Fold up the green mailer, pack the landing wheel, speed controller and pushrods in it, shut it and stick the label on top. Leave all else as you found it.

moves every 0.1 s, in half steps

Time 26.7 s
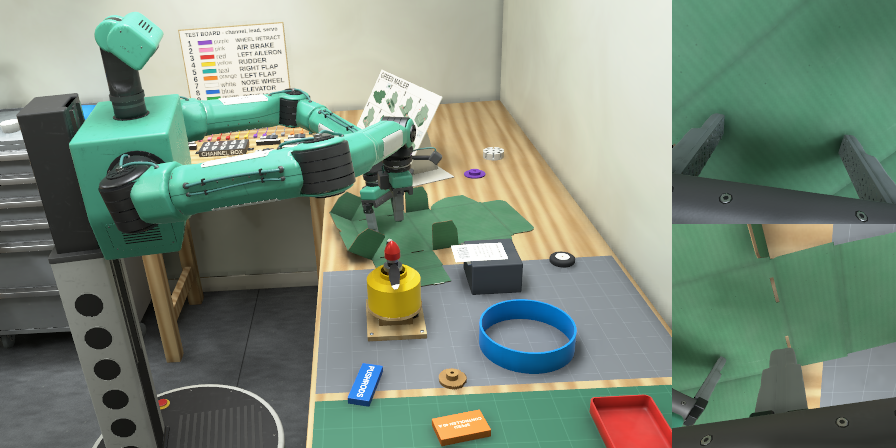C525 R523669620500600499515499401000e481600536 L515695653514598489441499419103e452629733

R601500518
R603504518
R603508516
R601514516
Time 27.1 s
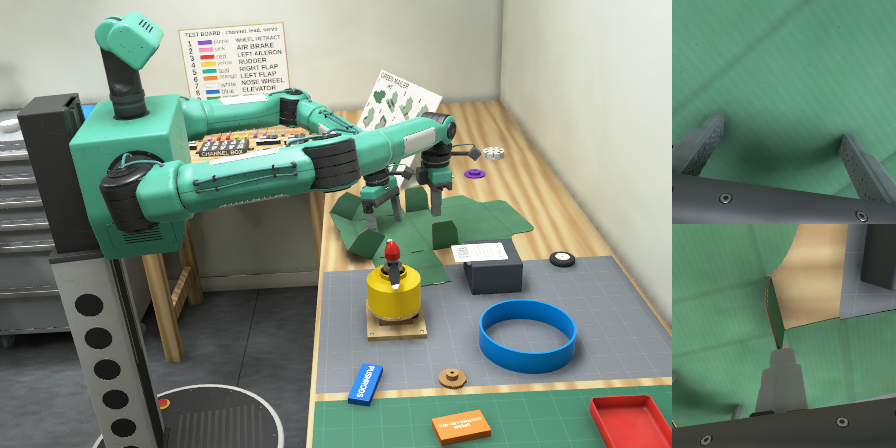C525 R546670623500600499515499401000e484605551 L515695653514598489441499419103e452629733

R591530515
R575548514
R546572507500500498500
R514592501
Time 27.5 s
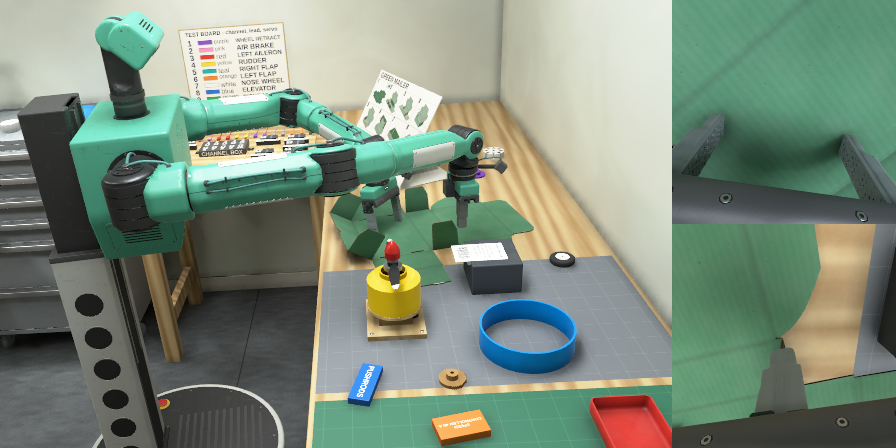C525 R560683626500600499515499401000e484616572 L515695653514598489441499419103e452629733

R498576496
R492538495
R484508497
R476492496
